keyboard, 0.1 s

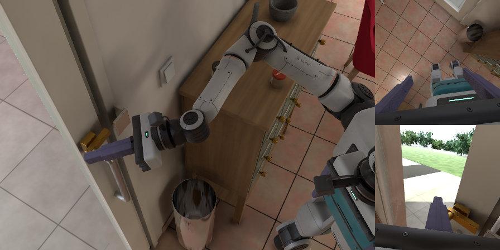R -245 711 415, -95 26 -15, -15 1 99, 0. L 268 657 229, 0 100 0, -25 0 97, 128. Camera 1946, -2 81 58, 100 2 0

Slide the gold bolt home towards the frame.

R> a3 f11 s4
